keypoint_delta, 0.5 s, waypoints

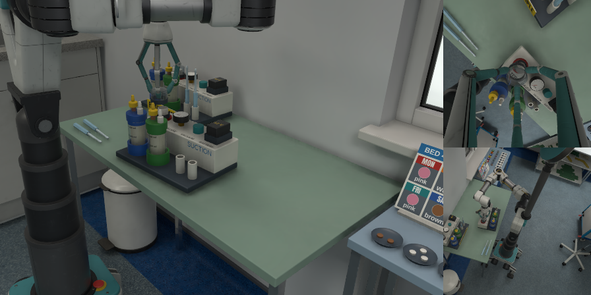R -171 415 1224, -1 100 0, 90 1 -44, 43, tips 0 -27 199, 23 14 199, -25 15 199. Base. Camera 1394, 1 44 90, 100 -3 0

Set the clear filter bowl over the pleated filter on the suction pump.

R508526502515501492491500509t500515496i481488493m521487493 B500500500
